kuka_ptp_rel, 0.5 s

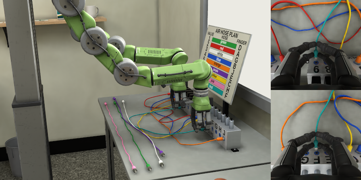R joints 5 27 2 64 142 114 48, 580 -240 847, 0 0 -100, 2 100 0, 0, tips 19 -7 144, 18 6 144, -18 11 145, -18 -11 145. L joints -16 24 26 35 148 103 73, 584 51 849, 0 0 -100, 1 100 0, 0, tips 19 8 144, 18 -6 144, -18 -11 145, -18 12 145. Torso joints 811. Base. Camera 26 -1530 1429, 20 94 -28, 97 -22 -4

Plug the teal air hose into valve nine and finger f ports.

R: PTP_REL {A1 0.05, A2 1.02, A3 -0.41, A4 -1.43, A5 0.41, A6 -0.71, A7 -0.31}
L: PTP_REL {A1 0.03, A2 0.97, A3 -0.88, A4 -0.70, A5 0.37, A6 -0.81, A7 0.34}
